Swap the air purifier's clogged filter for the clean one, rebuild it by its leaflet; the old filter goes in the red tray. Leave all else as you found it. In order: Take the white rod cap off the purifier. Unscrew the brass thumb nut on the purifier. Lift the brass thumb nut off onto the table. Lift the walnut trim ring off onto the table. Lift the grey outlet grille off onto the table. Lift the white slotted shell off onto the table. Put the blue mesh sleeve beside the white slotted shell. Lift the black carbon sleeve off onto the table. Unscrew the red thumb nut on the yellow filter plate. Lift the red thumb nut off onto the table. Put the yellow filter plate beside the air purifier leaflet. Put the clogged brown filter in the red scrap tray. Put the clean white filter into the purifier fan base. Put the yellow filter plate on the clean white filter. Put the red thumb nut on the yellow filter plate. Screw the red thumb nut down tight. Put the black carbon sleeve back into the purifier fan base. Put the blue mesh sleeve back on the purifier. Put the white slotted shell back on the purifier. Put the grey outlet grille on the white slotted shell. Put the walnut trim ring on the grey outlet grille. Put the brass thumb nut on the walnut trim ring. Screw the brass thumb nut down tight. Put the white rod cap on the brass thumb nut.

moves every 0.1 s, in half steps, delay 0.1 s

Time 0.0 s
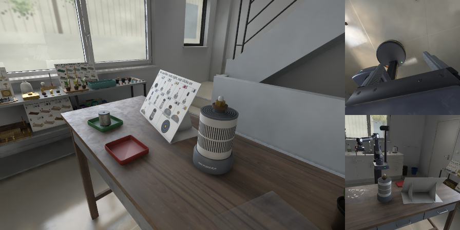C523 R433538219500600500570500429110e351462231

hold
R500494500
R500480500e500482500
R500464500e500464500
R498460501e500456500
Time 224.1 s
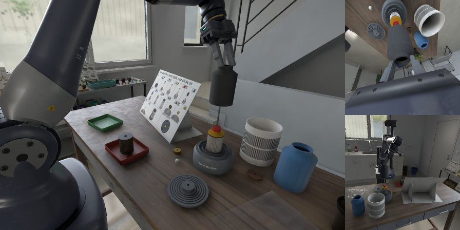C523 R537520386526588461583500556043e462466349

R499576498
R499580498
R499580498
R499580498
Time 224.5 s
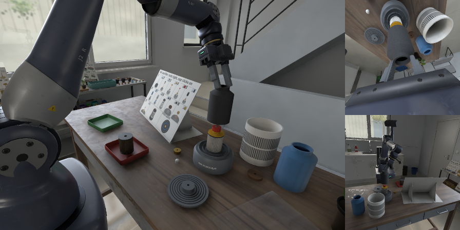C523 R537539386526588461583500556043e464468351

R499580496
R499574498
R499566498
R497548499
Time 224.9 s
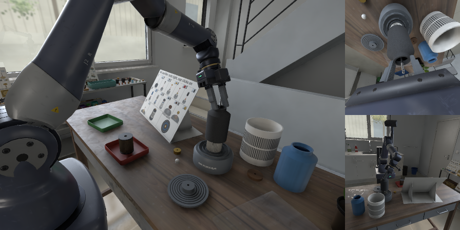C523 R537554386526588461583500555043e466470353

R497528499
R499512498
hold
hold
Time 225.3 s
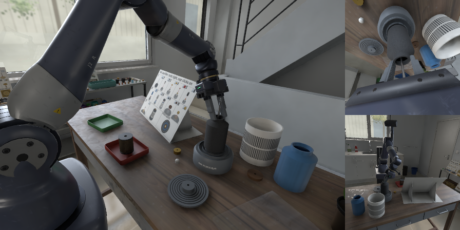C523 R537562386526588461583500556043e468473355

hold
hold
R497504497
R497510497500498500500
R497512497
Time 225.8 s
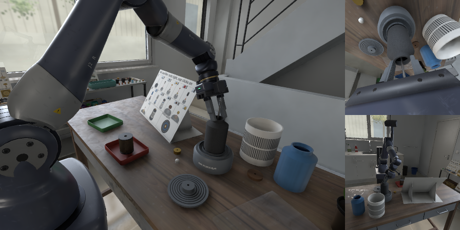C523 R537563386526588461583500556043e468473355

R497512497
R499506498
R499502498
hold
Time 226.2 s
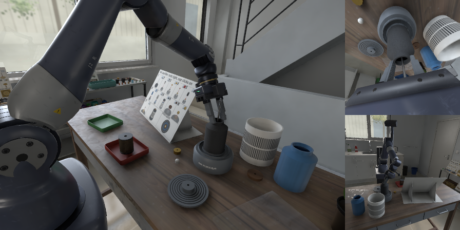C523 R537565386527588461583500556043e468473355

hold
R499502498500500500518
hold
hold
hold
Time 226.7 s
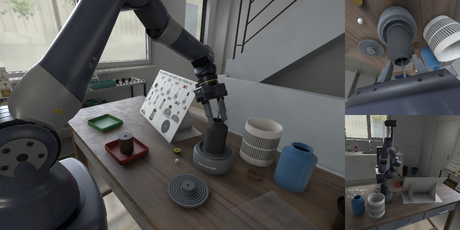C523 R537566386527588461583500556059e469473355

hold
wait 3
R489482512
R481466526
R478456535
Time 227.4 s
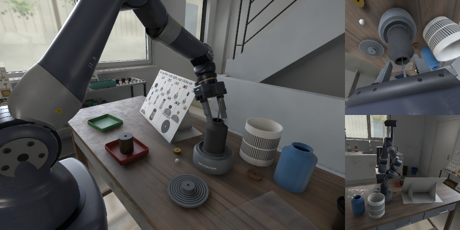C523 R536563388527588461583500556061e468473356

R485456541500500500514
R517468549500496500500
R553484554501492502500
R582496535501490502500
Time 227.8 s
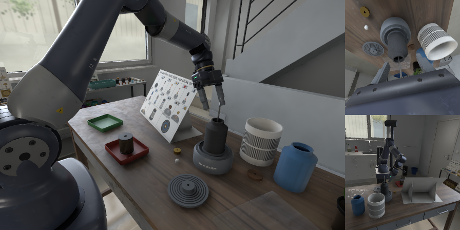C523 R537555398528588462581500558075e467474359

R598502506500488500500
R597506468499488498500
R590510443501488497500
R585510430502488499500
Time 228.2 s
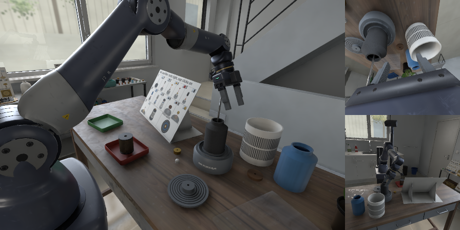C523 R557556397530588464576501565075e478485362

R583514428500486500500
R583516428500486500500
R581516429500488500500
R580516427501488497500
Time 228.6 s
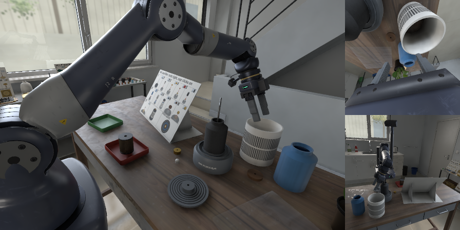C523 R575560382533589467570501572075e486488355

R579518430501488497500
R575516431500488500500
R571516437500490500500
R553510452499494498500
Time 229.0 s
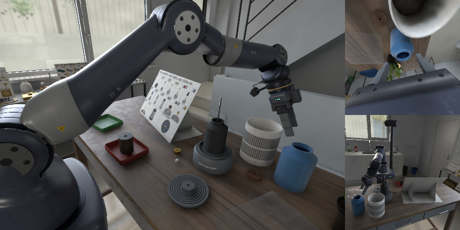C523 R593564367536589470563501578075e496494348

R533506467
R516502484
hold
hold
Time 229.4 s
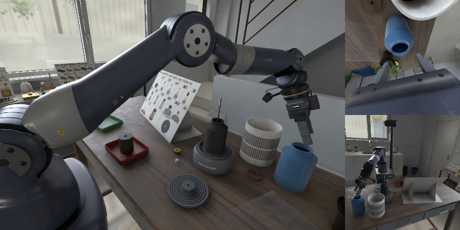C523 R599566361537588471562500579075e501499345

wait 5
R498498501
hold
hold
R497498499
hold
R497506499
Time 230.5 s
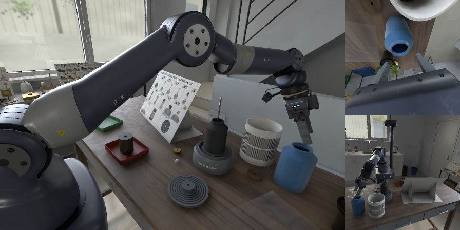C523 R599565361537588471562500579075e501499345

R497522499
R499534498
R500536500
R497532499
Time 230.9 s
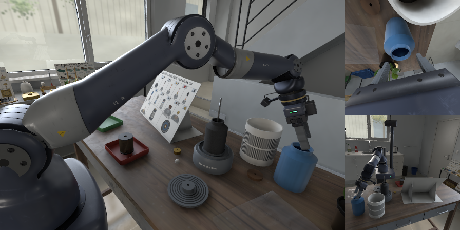C523 R599571361537588471562500579075e501500346

R497522499
R499510498
R499504498
hold
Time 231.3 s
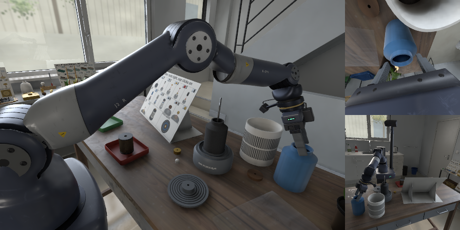C523 R599575361537588471562500579075e502502346

R498498501500498500493
hold
R497498499502500499493
R497498499
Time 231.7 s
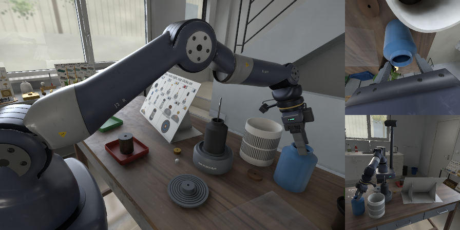C523 R599575362537588471561500579064e502502346

R499498498500500500493
hold
R497498499500500500493
hold
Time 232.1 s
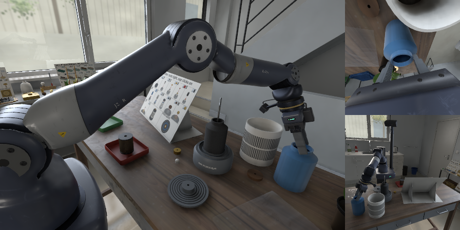C523 R599575362537588471561500579057e502502346

hold
hold
R497476499
R493452498
R477428500500504500500
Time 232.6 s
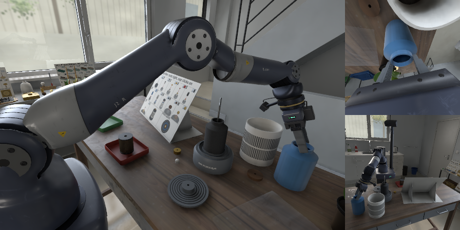C523 R599572362537588471561500579057e502501346

R460416499500508500500
R446410498500508500500
R442414497500510500500
R440416498500510500500
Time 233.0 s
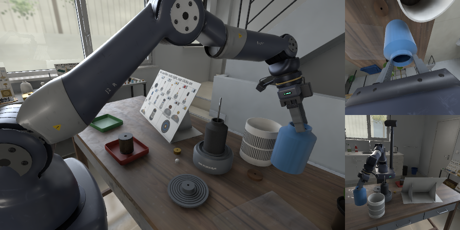C523 R589552361536588469566499575057e492486344

R436418499500510500500
R435418502500510500500
R436418504501510502500
R435418508499510503500
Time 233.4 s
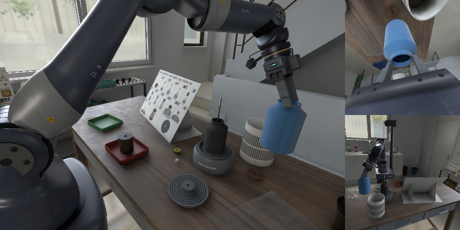C523 R577537362534588467570499571057e483477342

R434418512500510500500
R436420518500510500500
R438422522500510500500
R437426531500510500500
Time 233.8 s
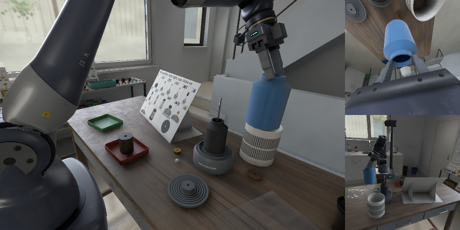C523 R563519365531588465575500566057e473469341

R435430538500510500500
R431440545500510500500
R429454552501510502500
R431474558501510502500
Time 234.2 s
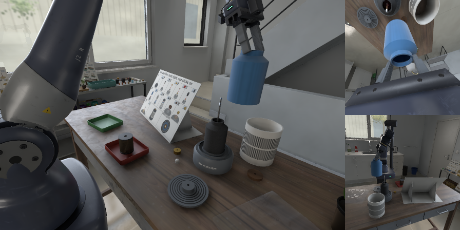C523 R549505375529588463580499560057e467466344

R439494555500508500500
R458512538
R479522518
R492516503
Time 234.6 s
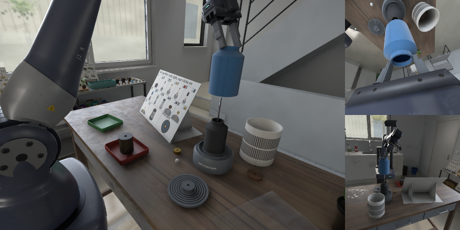C523 R538505385527588461583500556057e462466348

R497506499
hold
R499498498
hold
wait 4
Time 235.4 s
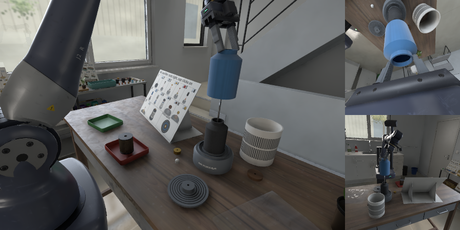C523 R537507385527588461583500556057e462466348

hold
hold
R501500496
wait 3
R499520498
R501542497
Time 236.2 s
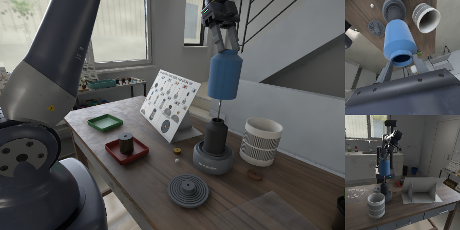C523 R537507385527588461583500556057e462466348

R501558497
R499564498
R499570498
R499574498500500500500
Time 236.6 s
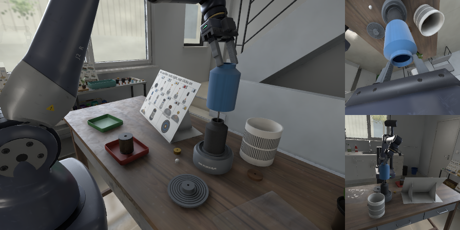C523 R538521385527588461583500556057e462466348

R499574498
R499574498
R499574498
R499574498
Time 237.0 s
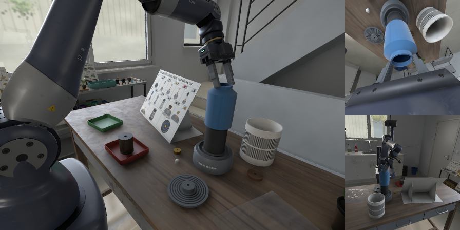C523 R538535385526588461583500556057e463467349

R499574498
R499570498
R499554498
R499536496
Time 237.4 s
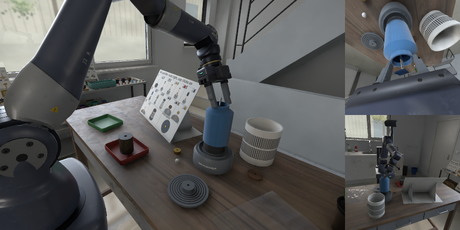C523 R538552385526588461583500556057e466470352

R497524497
R497518499
R499514498
R499512498
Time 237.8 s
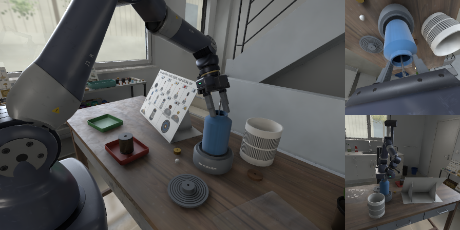C523 R538559385526588461583500556057e467471353

R499508498
hold
hold
R499502498500500500518
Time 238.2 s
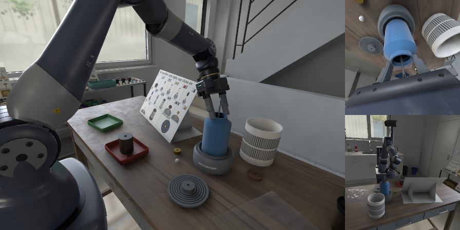C523 R538560385526588461583500556057e468472354

hold
hold
hold
hold
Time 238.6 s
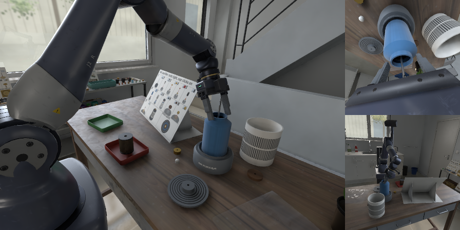C523 R538561385526588461583500556075e468472354

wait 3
R491482510
R481466524
R478458533
R482458532500506500460
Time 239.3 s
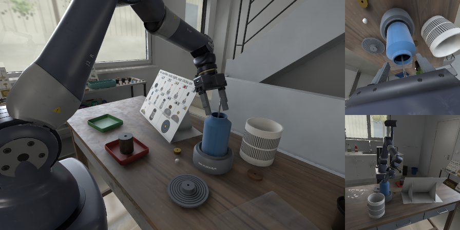C523 R535556389526588461583500556075e466471354

R495468523503522501460
R508484512508538504460
R518496504510550503465
R525500500510558503500
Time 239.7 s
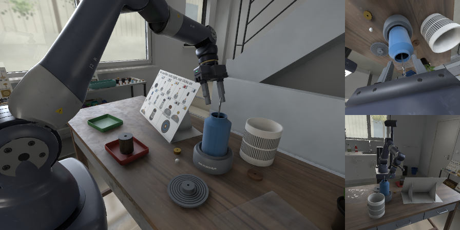C523 R535551394517590460592500538047e468474357

R527504499510564503500
R528506496511564500500
R528508496512564498500
R528508496512562498500
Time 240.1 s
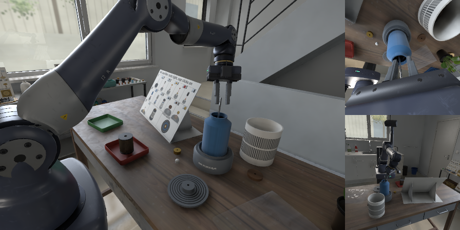C523 R541552394497593463600500491026e478483360

R528508494511564496500
R528508494509564497500
R527508493509564495500
R529512492510564492500
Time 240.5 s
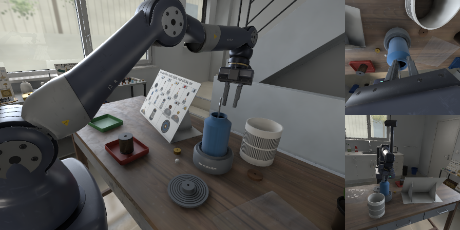C523 R548554393484596475584500446026e487491358

R528510490509564490500
R530510487507562491500
R530510487506562492500
R532512489505564490500
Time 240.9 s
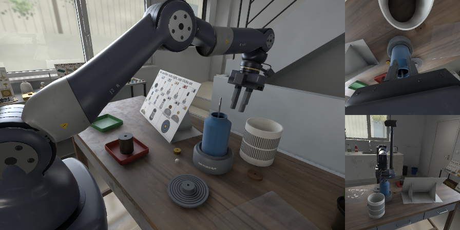C523 R554556391482598489549500413026e492493354

R533512491504564488500
R531512491502564489500
R532510489500564489500
R532512489500562487500
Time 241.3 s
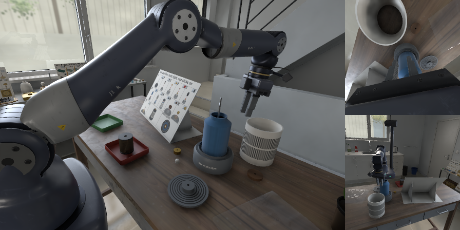C523 R561559389487599499503500400026e494493350

R534512488498564488500
R531510487496564489500
R531510487496560489500
R530508489497556491500
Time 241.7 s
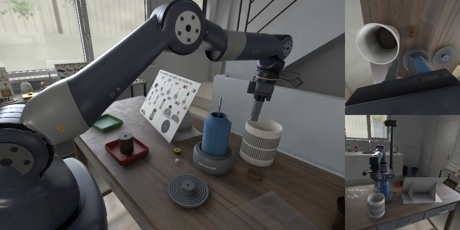C523 R569562387496600501456499410026e496494348

R526508489497538492500
R522508490497522497500
R511504494
hold
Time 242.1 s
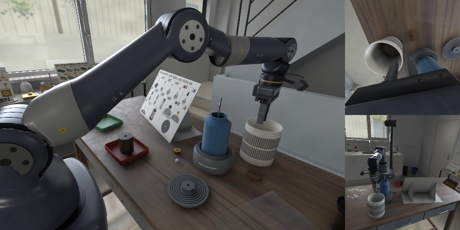C523 R574564385499600500435499424026e498498348

hold
R499498498
hold
hold
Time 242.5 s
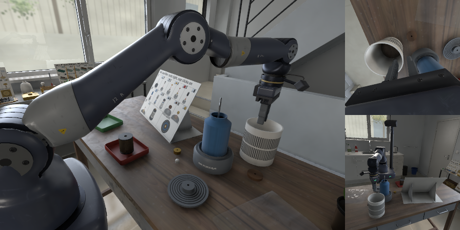C523 R575564385499600500435499424026e499498348

hold
R497498499
hold
R497510499
R498530501
R500546500
R500550500
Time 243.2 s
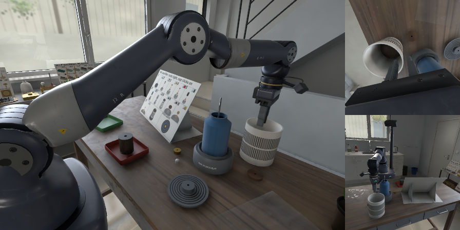C523 R574567385499600500435499424026e499499348

R499542498
R497530499
R497518499
hold
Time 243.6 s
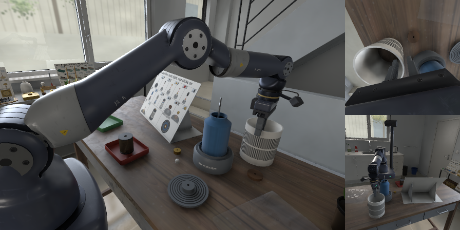C523 R575577385499600500435499424026e500501349

hold
R499496498499500498474
hold
hold
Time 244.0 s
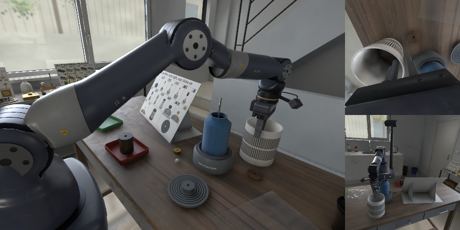C523 R575578385500600499435499424022e500501349

hold
hold
hold
hold
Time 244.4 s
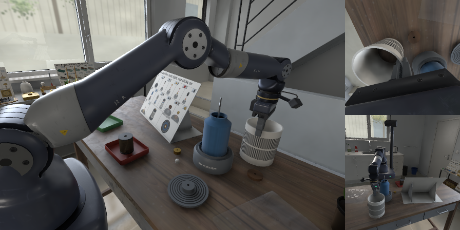C523 R575577385500600500435500424004e500501349

hold
R497476497
R496450495501498502500
R497422484502484499500
R494404470502468499500
R490396461502460499500
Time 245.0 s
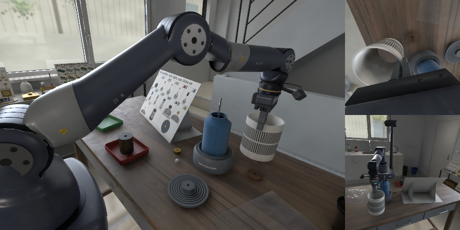C523 R574568384499600500439499421004e499498348

R488400455500456500500
R485404452500456500500
R483404451500456500500
R479404452500456500500
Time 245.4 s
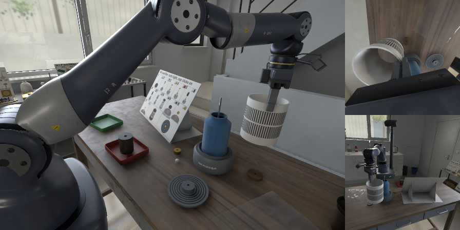C523 R572547375500600500467500405004e494488342

R479402452500456500500
R475402454502456499500
R470404456502456499500
R462406465500456500500
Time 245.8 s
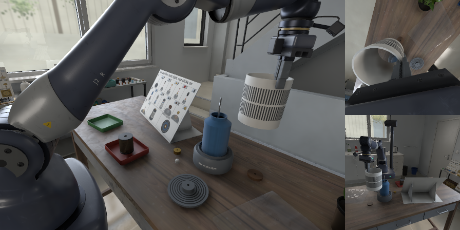C523 R568526365500600500501500400004e489480336

R455408480500456500500
R446428508500460500500
R436450535500462500500
R433476557500460500500
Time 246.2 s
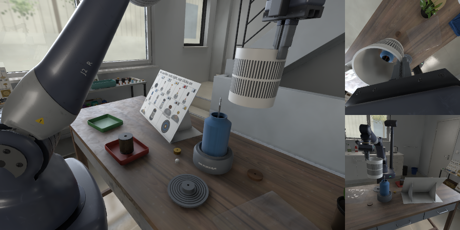C523 R559508361500600500533500406004e482472333

R440498564502462499500
R457516547503478501500
R476524523
R491518505501500502500
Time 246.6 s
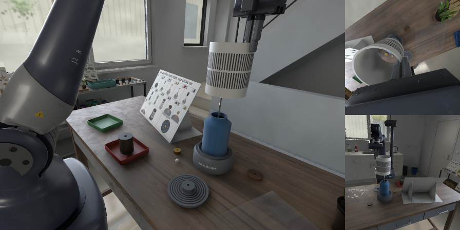C523 R546506373501600499556499417004e472467336

hold
hold
hold
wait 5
R498518501
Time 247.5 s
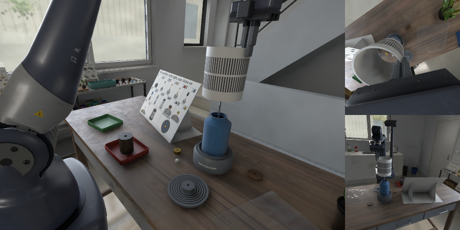C523 R545509374500600499556500417004e471466336

R499542503
R499556503
R501562502
R500570500
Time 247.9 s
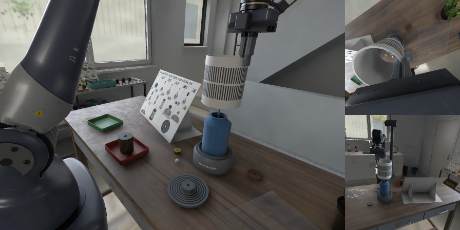C523 R546517375500600499555499417004e470466336

R497574499
R497572499
R497574499
R499574498
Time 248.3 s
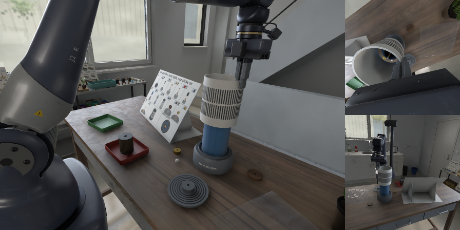C523 R546533375500600499555499417004e471466336

R499572498
R497572499
R497568499
R497552499
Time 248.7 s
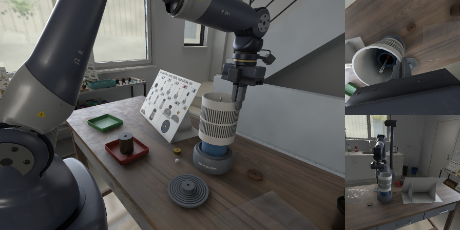C523 R546550375500600499555499417004e473468337

R499536498
R499524498
R499516498
R497512499
